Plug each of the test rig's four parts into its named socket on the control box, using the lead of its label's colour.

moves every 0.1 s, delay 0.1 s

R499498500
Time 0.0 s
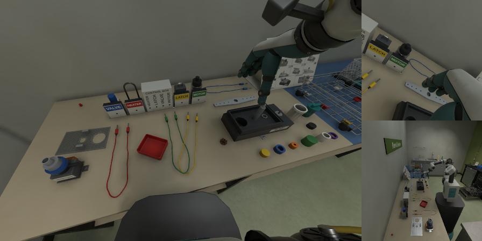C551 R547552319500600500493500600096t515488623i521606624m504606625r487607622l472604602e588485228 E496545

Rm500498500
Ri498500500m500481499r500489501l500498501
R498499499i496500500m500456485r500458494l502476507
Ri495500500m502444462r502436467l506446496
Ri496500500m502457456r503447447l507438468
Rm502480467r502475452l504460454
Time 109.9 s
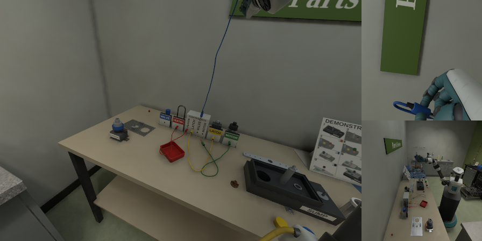C528 R545446391453455576575524561000t519536605i519558607m507545563r490543556l478541551e577497279 E457520

B551528501
B548527501
B547526501
B545525501
B542523501
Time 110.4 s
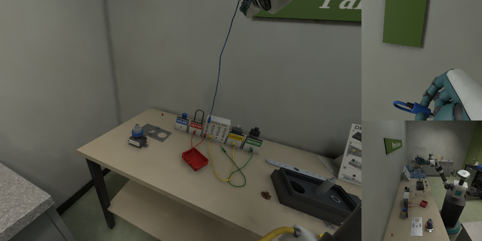C528 R545446391453455576575524561000t519536605i519558607m507545563r490543556l478541551e578497279 E457520

B538521501
B535520501
B532518500
B528516500
B525514500
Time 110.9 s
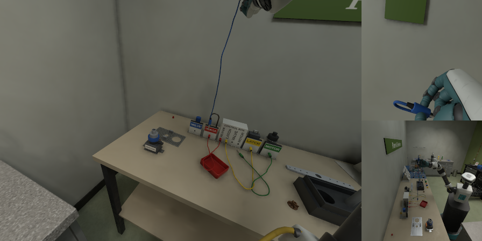C528 R546446391453455576575524561000t519536605i519558607m507545563r490543556l478541551e579497278 E457520

B522512501
B518509501
B514507500
B509506500
B505504500
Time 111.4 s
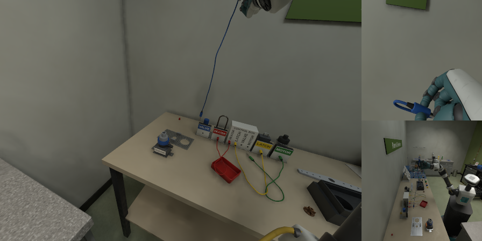C528 R546446391453455576575524561000t519536605i519558607m507545563r490543556l478541551e580497278 E457520

Rt501521486i505477482
hold
hold
hold
hold
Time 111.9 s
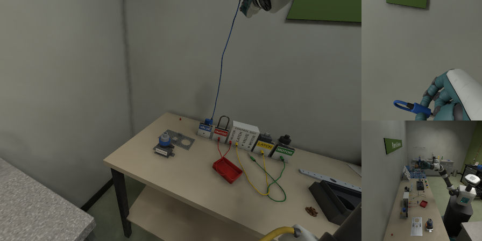C528 R545446391453455576575525561000t518536605i519558607m507545563r490543556l478541551e580497278 E457520

hold
hold
hold
hold
hold
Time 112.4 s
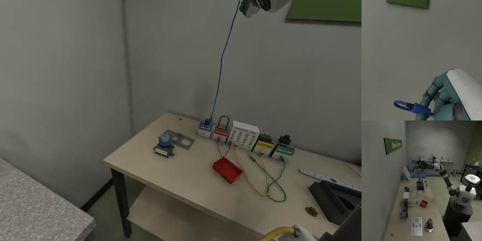C528 R545446391453455576575524561000t518536605i519558607m507545563r490543556l478541551e580497278 E457520

hold
hold
hold
hold
hold
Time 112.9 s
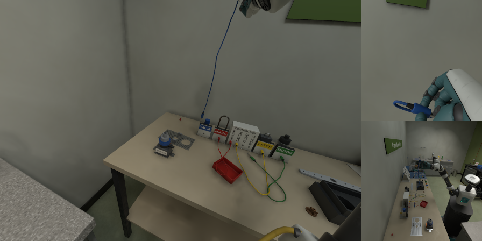C528 R545446391453455576575524561000t518536605i519558607m507545563r490543556l478541551e580497278 E457520

hold
hold
hold
hold
hold
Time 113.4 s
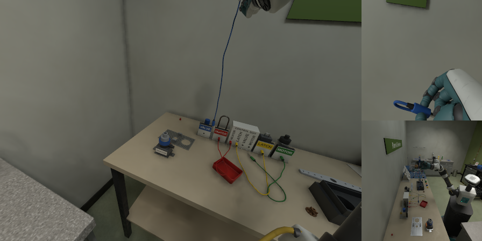C528 R545446391453455576575524561000t518536605i519558607m507545563r490543556l478541551e580497278 E457520

hold
hold
hold
hold
hold
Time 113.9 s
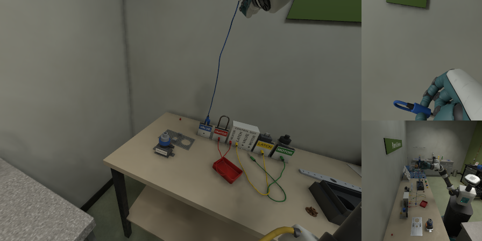C528 R545446391453455576575524561000t518536605i519558607m507545563r490543556l478541551e580497278 E457520

hold
hold
hold
hold
hold
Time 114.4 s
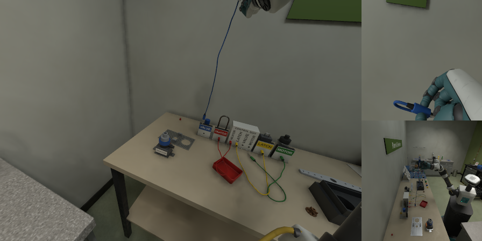C528 R545446391453455576575524561000t518536605i519558607m507545563r490543556l478541551e580497278 E457520

hold
hold
hold
hold
hold
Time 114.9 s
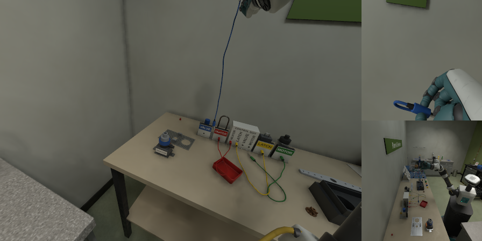C528 R545446391453455576575524561000t518536605i519558607m507545563r490543556l478541551e580497278 E457520

hold
hold
hold
hold
hold
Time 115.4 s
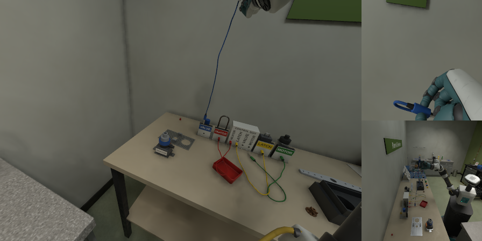C528 R545446391453455576575524561000t518536605i519558607m507545563r490543556l478541551e580497278 E457520

hold
hold
hold
hold
hold
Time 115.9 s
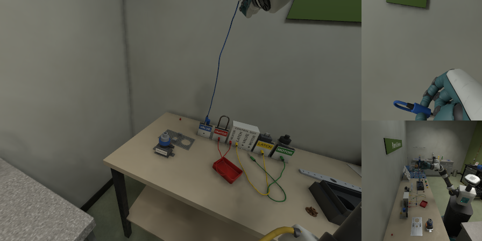C528 R545446391453455576575524561000t518536605i519558607m507545563r490543556l478541551e580497278 E457520

hold
hold
hold
hold
hold
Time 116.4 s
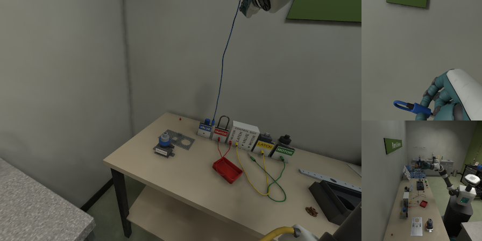C528 R545446391453455576575524561000t518536605i519558607m507545563r490543556l478541551e580497278 E457520

hold
hold
hold
hold
hold
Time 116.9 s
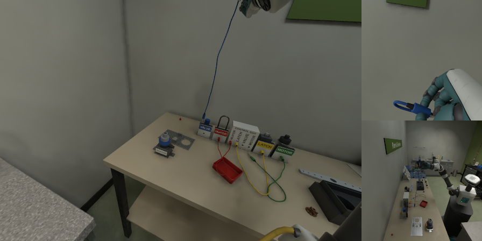C528 R545446391453455576575524561000t518536605i519558607m507545563r490543556l478541551e580497278 E457520

hold
hold
hold
hold
hold
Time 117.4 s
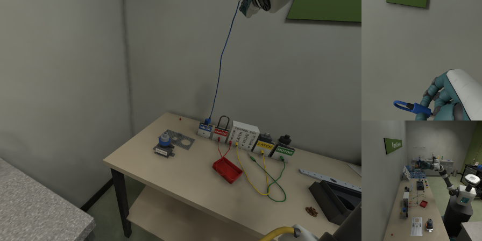C528 R545446391453455576575524561000t518536605i519558607m507545563r490543556l478541551e580497278 E457520

hold
hold
hold
hold
hold
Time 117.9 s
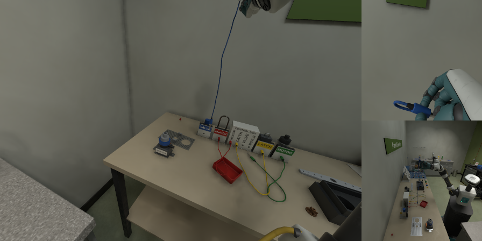C528 R545446391453455576575524561000t518536605i519558607m507545563r490543556l478541551e580497278 E457520

hold
hold
hold
hold
hold
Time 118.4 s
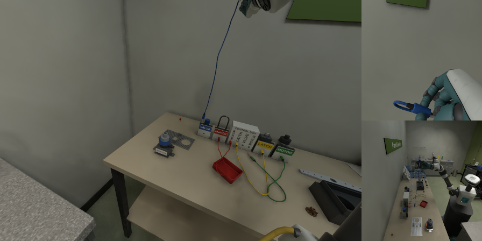C528 R545446391453455576575524561000t518536605i519558607m507545563r490543556l478541551e580497278 E457520

hold
hold
hold
hold
hold
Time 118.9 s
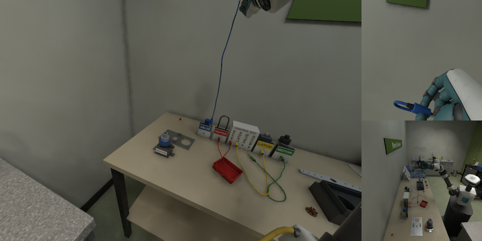C528 R545446391453455576575524561000t518536605i519558607m507545563r490543556l478541551e580497278 E457520

hold
hold
hold
hold
hold
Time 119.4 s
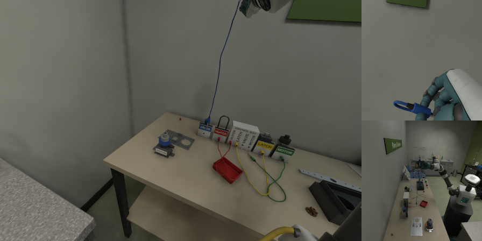C528 R545446391453455576575524561000t518536605i519558607m507545563r490543556l478541551e580497278 E457520

hold
hold
hold
hold
hold
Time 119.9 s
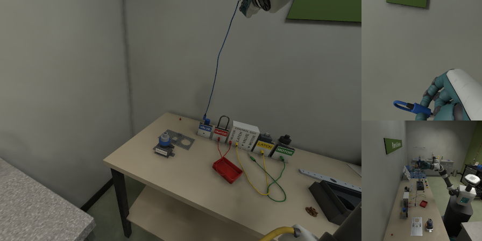C528 R545446391453455576575524561000t518536605i519558607m507545563r490543556l478541551e580497278 E457520

hold
hold
hold
hold
hold
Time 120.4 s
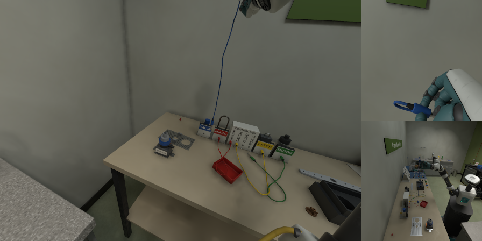C528 R545446391453455576575524561000t518536605i519558607m507545563r490543556l478541551e580497278 E457520

hold
hold
hold
hold
hold
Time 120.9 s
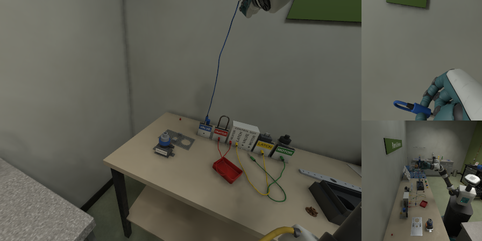C528 R545446391453455576575524561000t518536605i519558607m507545563r490543556l478541551e580497278 E457520

hold
hold
hold
hold
hold
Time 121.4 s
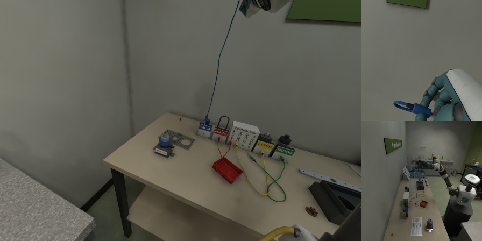C528 R545446391453455576575524561000t518536605i519558607m507545563r490543556l478541551e580497278 E457520

hold
hold
hold
hold
hold
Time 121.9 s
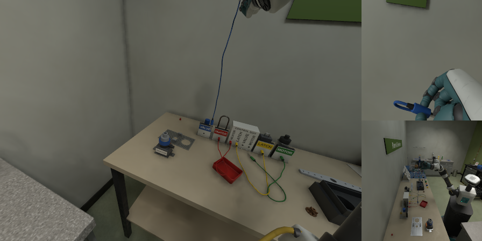C528 R545446391453455576575524561000t518536605i519558607m507545563r490543556l478541551e580497278 E457520

hold
hold
hold
hold
hold
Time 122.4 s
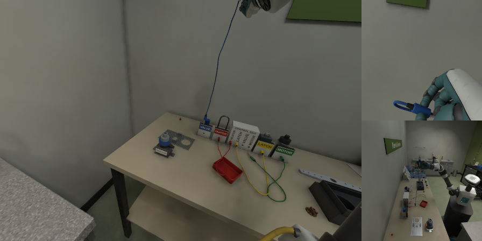C528 R545446391453455576575524561000t518536605i519558607m507545563r490543556l478541551e580497278 E457520

hold
hold
hold
hold
hold
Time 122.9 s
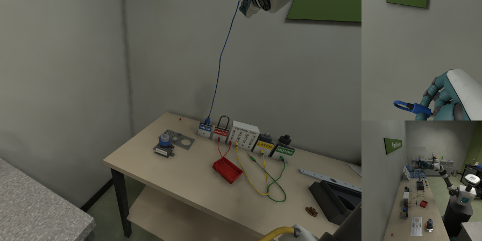C528 R545446391453455576575524561000t518536605i519558607m507545563r490543556l478541551e580497278 E457520

hold
hold
hold
hold
Rt503521487
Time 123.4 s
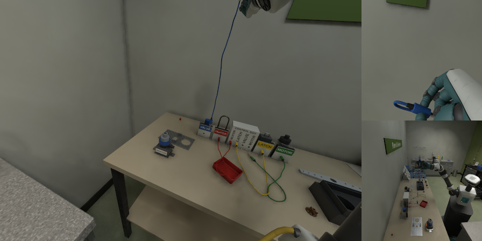C528 R545446391453455576575524561000t518536605i519558607m507545563r490543556l478541551e580497278 E457520

hold
hold
hold
hold
hold
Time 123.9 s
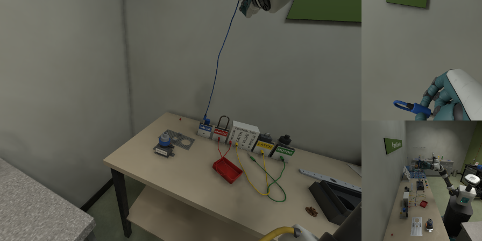C528 R545446391453455576575524561000t518536605i519558607m507545563r490543556l478541551e580497278 E457520

hold
hold
hold
hold
hold
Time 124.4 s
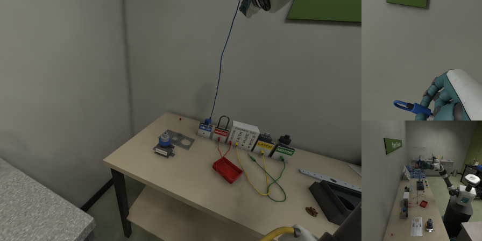C528 R545446391453455576575524561000t518536605i519558607m507545563r490543556l478541551e580497278 E457520

hold
hold
hold
hold
hold
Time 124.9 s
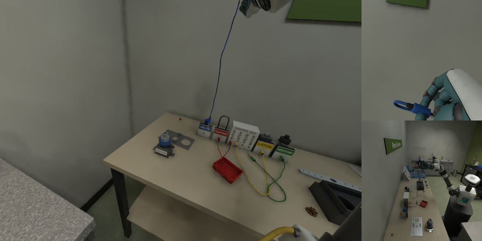C528 R545446391453455576575524561000t518536605i519558607m507545563r490543556l478541551e580497278 E457520

hold
hold
hold
hold
hold
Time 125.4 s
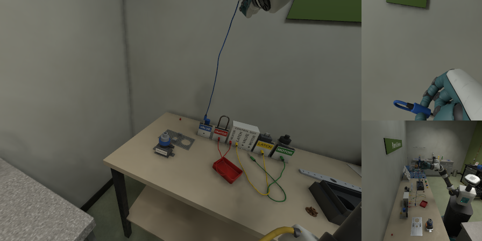C528 R545446391453455576575524561000t518536605i519558607m507545563r490543556l478541551e580497278 E457520

hold
hold
hold
hold
hold
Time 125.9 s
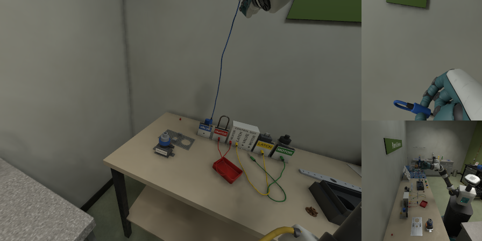C528 R545446391453455576575524561000t518536605i519558607m507545563r490543556l478541551e580497278 E457520

hold
hold
hold
hold
hold
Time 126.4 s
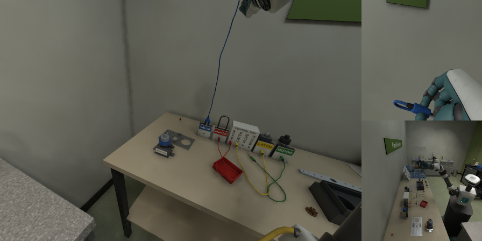C528 R545446391453455576575524561000t518536605i519558607m507545563r490543556l478541551e580497278 E457520

hold
hold
hold
hold
hold
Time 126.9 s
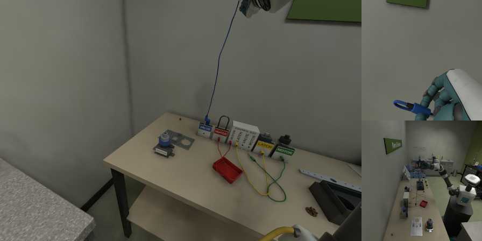C528 R545446391453455576575524561000t518536605i519558607m507545563r490543556l478541551e580497278 E457520

hold
hold
hold
hold
hold
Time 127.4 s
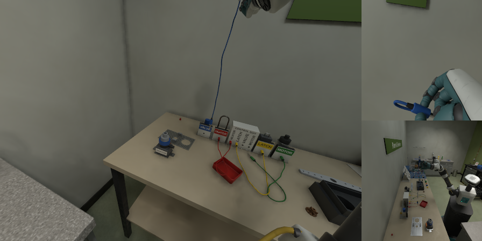C528 R545446391453455576575524561000t518536605i519558607m507545563r490543556l478541551e580497278 E457520

hold
hold
hold
hold
hold
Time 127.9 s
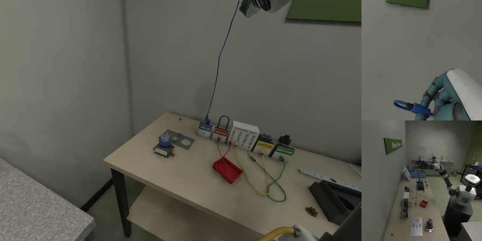C528 R545446391453455576575524561000t518536605i519558607m507545563r490543556l478541551e580497278 E457520

hold
hold
hold
hold
hold
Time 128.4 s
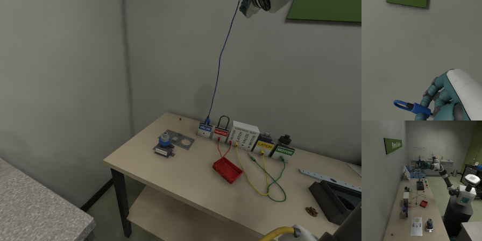C528 R545446391453455576575524561000t518536605i519558607m507545563r490543556l478541551e580497278 E457520

hold
hold
hold
hold
hold
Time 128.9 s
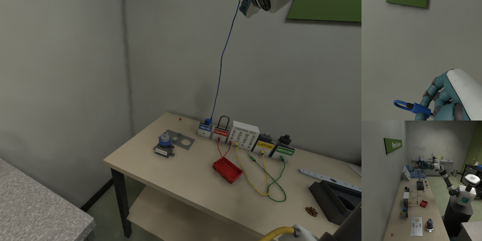C528 R545446391453455576575524561000t518536605i519558607m507545563r490543556l478541551e580497278 E457520

hold
hold
hold
hold
hold
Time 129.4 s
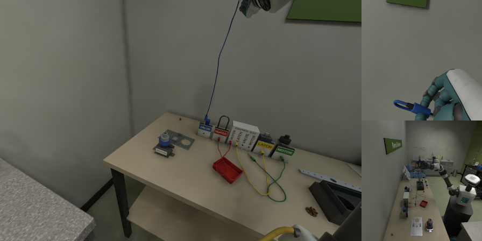C528 R545446391453455576575524561000t518536605i519558607m507545563r490543556l478541551e580497278 E457520

hold
hold
hold
hold
hold
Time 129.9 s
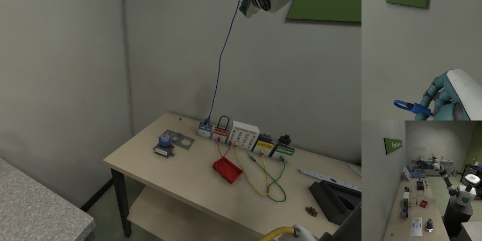C528 R545446391453455576575524561000t518536605i519558607m507545563r490543556l478541551e580497278 E457520

hold
hold
hold
hold
hold
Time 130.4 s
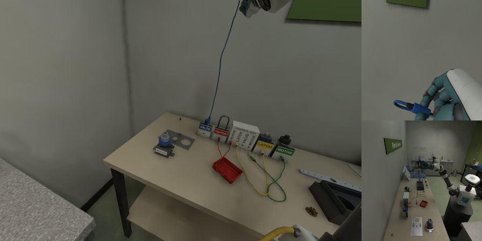C528 R545446391453455576575524561000t518536605i519558607m507545563r490543556l478541551e580497278 E457520

hold
hold
hold
hold
hold
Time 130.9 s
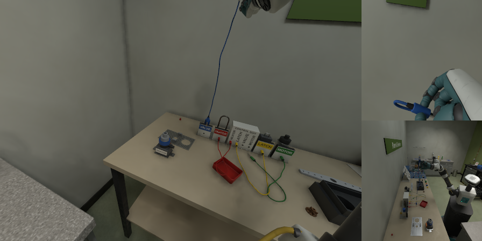C528 R545446391453455576575524561000t518536605i519558607m507545563r490543556l478541551e580497278 E457520

hold
hold
R500504498499499501500
R500511499497499503500
R502522499493498505500
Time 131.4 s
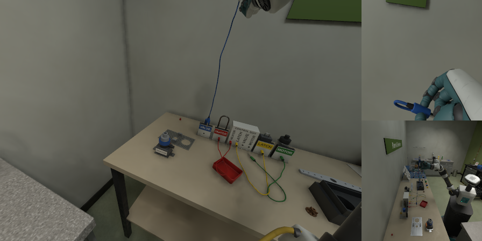C528 R545447391453455576575525562000t518536605i519558607m507545563r490543556l478541551e580497278 E457520

R502531500490497508500
R503540500487495511500
R502545500486495512500
R500546498484496513500
R498544495483497513500
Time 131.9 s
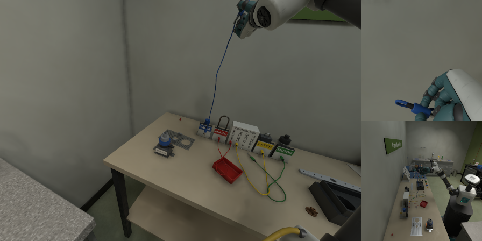C528 R547468392455463581564550558000t518536605i519558607m507545563r490543556l478541551e591507281 E457520

R494536485483497513500
R489528474482496513500
R484518459482496513500
R481511449482495513500
R479508443482495513500
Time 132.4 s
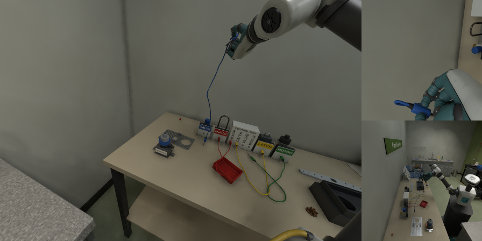C528 R542485380457479588545580541000t518536605i519558607m507545563r490543556l478541551e596511276 E457520

R479507442481495513500
R479507442480495513500
R479507442479495514500
R479507444478495514500
R480507448476496513500
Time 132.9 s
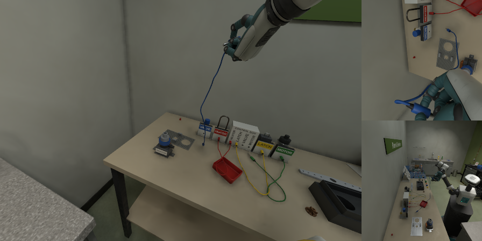C528 R531491351453499588520597512000t518536605i519558607m507545563r490543556l478541551e597508264 E457520

R482511455475497512500
R484517463474499511500
R486525474473501508500
R488532483472503505500
R490537489472505503500
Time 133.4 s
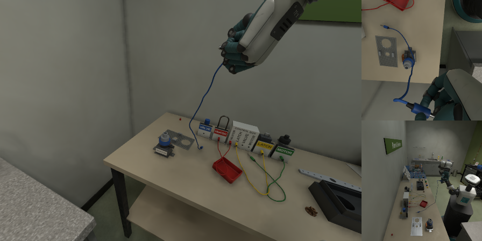C528 R524500333449525582502596472000t518536605i519558607m507545563r490543556l478541551e596506263 E457520

R491539491471506502500
R491539493472507501500
R491540493472508500500
R491540493473510499500
R490540493473511498500
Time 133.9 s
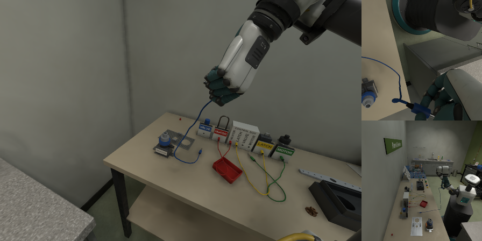C528 R520522327456562566493570429000t518536605i519558607m507545563r490543556l478541551e596510277 E457520

R490541494474511496500
R490542495475512495500
R488542500476514495500
R486542506477515495500
R484543514478516495500
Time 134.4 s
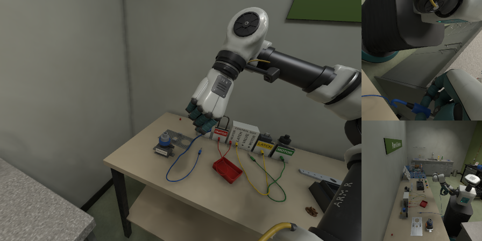C528 R515548325475590535475529408000t518536605i519558607m507545563r490543556l478541551e592520297 E457520

R483545520479518496500
R483548524480520496500
R486548527482521496500
R493547531485522496500
R501542535487521496500
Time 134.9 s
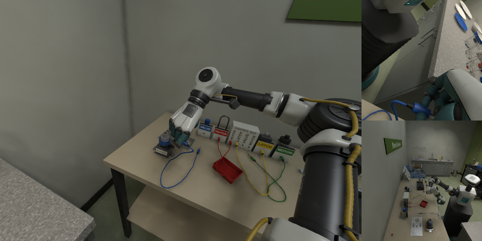C528 R508574336489599505445498417000t519536605i519558607m507545563r490543556l478541551e585530311 E457520

R510538539489521495500
R517536543491521495500
R522534544493521495500
R525534544495521495500
R526534541497520494500
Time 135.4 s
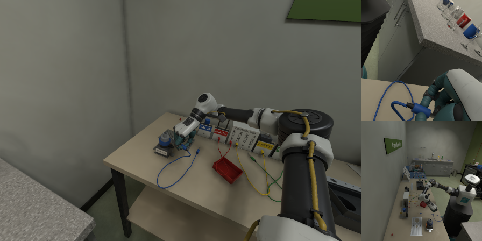C528 R515594357496599489417491445000t519536605i519558607m507545563r490543556l478541551e582539318 E457520

R525534537498519494500
R522533530499517494500
R518530522500514495500
R511525513500511496500
R506521506499508497500
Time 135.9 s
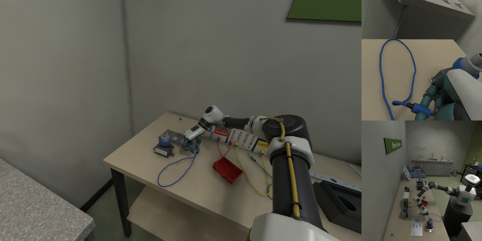C528 R527612373502599485404497473000t518536605i519558607m507545563r490543556l478541551e579545321 E457520

R502515501499505498500
R500511499500504499500
R500507498500503499500
R500503498
hold
